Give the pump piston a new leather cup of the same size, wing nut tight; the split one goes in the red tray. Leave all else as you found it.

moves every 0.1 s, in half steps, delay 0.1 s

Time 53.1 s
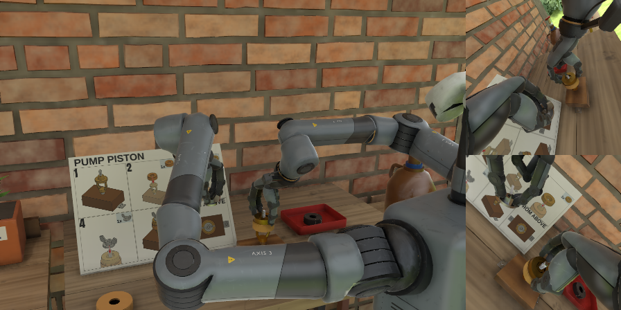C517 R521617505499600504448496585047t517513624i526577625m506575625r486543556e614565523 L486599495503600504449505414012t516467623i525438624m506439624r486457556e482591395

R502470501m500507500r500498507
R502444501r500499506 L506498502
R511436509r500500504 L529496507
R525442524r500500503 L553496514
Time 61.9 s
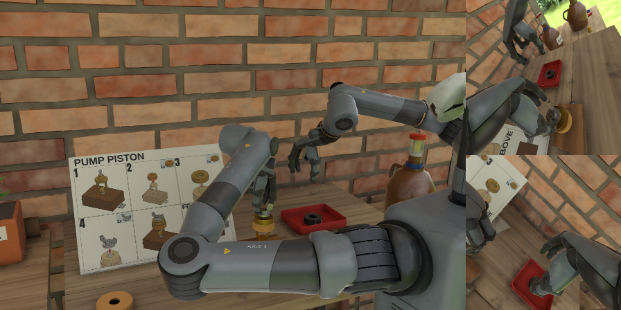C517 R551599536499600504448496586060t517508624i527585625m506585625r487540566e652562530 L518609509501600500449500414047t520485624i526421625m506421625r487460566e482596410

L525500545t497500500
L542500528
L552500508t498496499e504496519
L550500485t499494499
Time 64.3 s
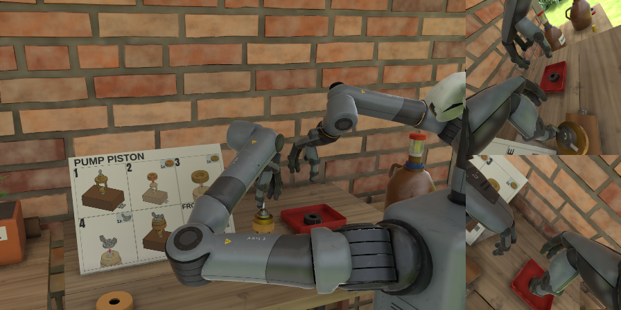C517 R551599537499600504448496585060t517508624i527585625m506585625r487540566e652562530 L524609518500600500449500414053t513491623i526421625m506421625r487460566e483597421

L525500454t504493500
L505500448
L479500452t504499501
L461502465t503502501e494488448
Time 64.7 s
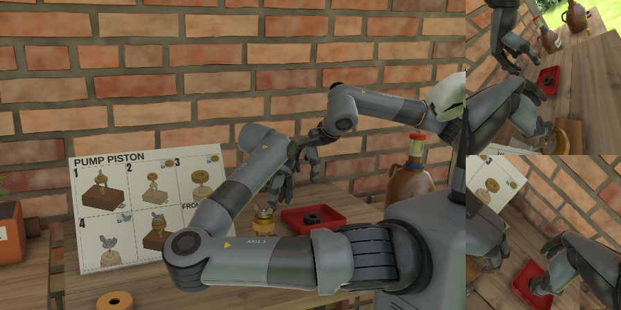C517 R551599537499600504448496586060t517508624i527585625m506585625r487540566e652562530 L530609510500600500448500414043t515481623i526421625m506421625r487460566e482597415

L450502489t502504501
L448500509t500506500
L459502530t498506500
L475502546t497506500
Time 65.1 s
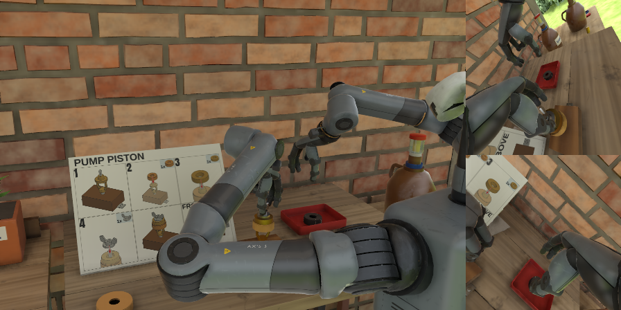C517 R551599536499600504448496586060t517508624i527585625m506585625r487540566e652562530 L521609506500600500448500414044t520482624i526421625m506421625r487460566e481595408

L497500551
L521500548t497501500
L538500533t497498500
L551498514
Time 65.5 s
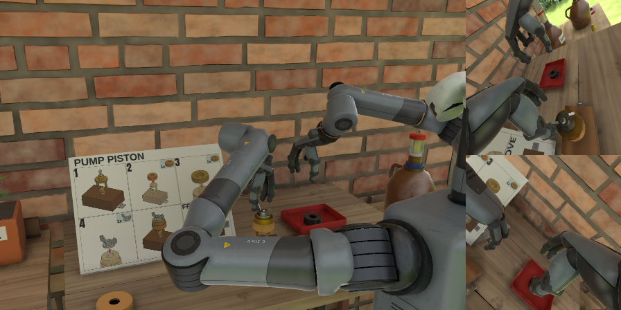C517 R551599537499600504448496585060t517508624i527585625m506585625r487540566e652562530 L519610516501600500449500414053t518490624i526421625m506421625r487460566e483597418

L552498491t499495499
L543500471t501494499
L527500456t503494500
L508502448t504495500
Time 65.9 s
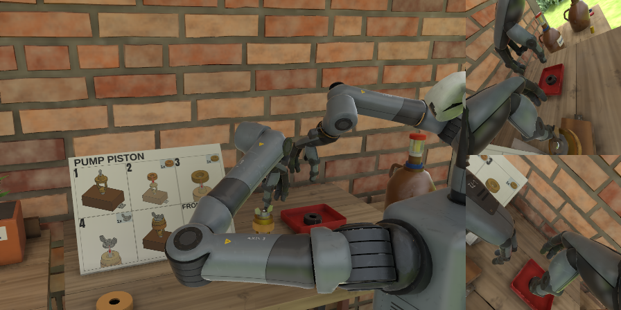C517 R551599537499600504448496585060t517508624i527585625m506585625r487540566e652562530 L529610515500600500448500414050t513487623i526421625m506421625r487460566e483597420

L482502452t504499501
L462500463
L451500484t502504501
L448502506t500505500
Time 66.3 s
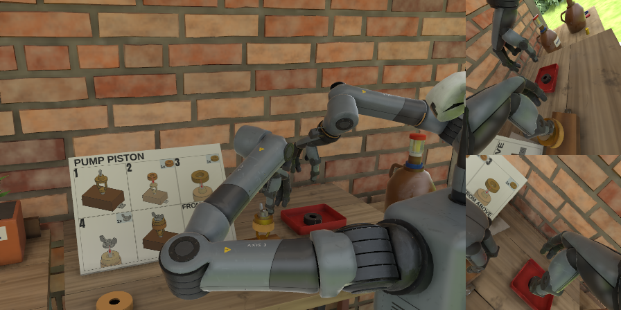C517 R551599537499600504448496586060t517508624i527585625m506585625r487540566e652562530 L527610506500600501448501414043t518480623i526421625m506421625r487460566e482596410

L460502528t499505500
L477500542t498505500
L496500543t497504500
L507500536
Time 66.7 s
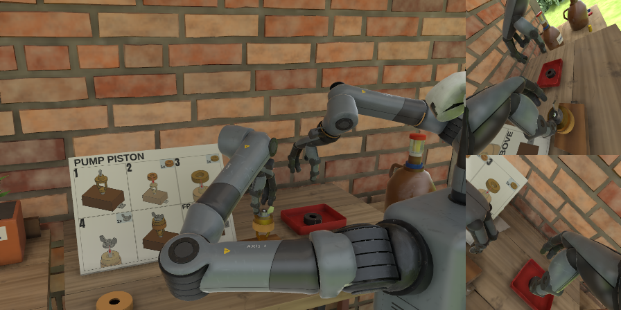C517 R551599536499600504448496586060t517508624i527585625m506585625r487540566e652562530 L518610510501600500449500414049t519486624i526421625m506421625r487460566e482597412

L515500524t497499500
L516500515t497496500
L515498510t498493500
L513500509t499490500
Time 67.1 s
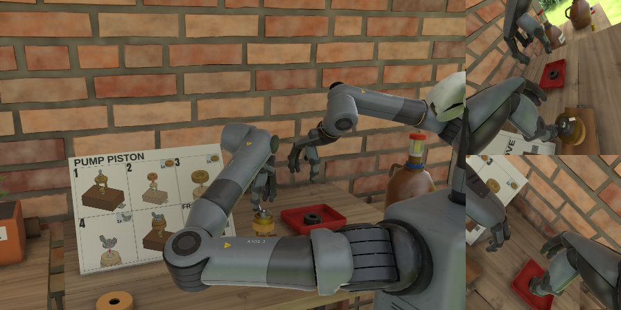C517 R551599536499600504448496585060t517508624i527585625m506585625r487540566e652562530 L520610516500600500449500414056t517493624i526421625m506421625r487460566e483597418

Lt500488499
Lt501486499
Lt501485499
Lt502483499
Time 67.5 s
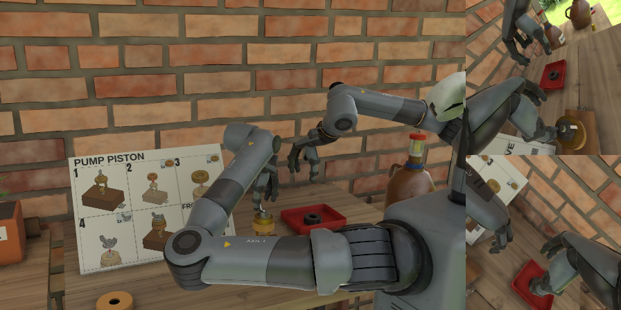C517 R551599536499600504448496585060t517508624i527585625m506585625r487540566e652562530 L521610516500600500449500414056t515494623i526421625m506421625r487460566e483597419

Lt502483499
L507498504t502482499
Lt502481499
Lt503480499
